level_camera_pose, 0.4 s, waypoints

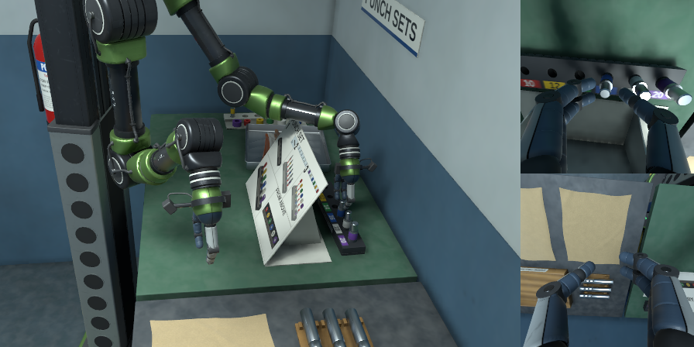R -78 701 841, 0 100 0, -29 0 96, 34, tips 0 -26 146, 12 25 147, -12 25 147. L 290 886 1309, -1 100 4, 16 4 -99, 33, tips 0 25 145, 12 -24 146, -12 -24 146. Base. Camera 1798, 2 52 85, 100 -4 0
R480675460500600500471500596034t500500500i500500500m500500500 L572721577499600504516504401033t500500500i500500500m500500500 B500500500

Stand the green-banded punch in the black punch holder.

L572715577499600504516504401033
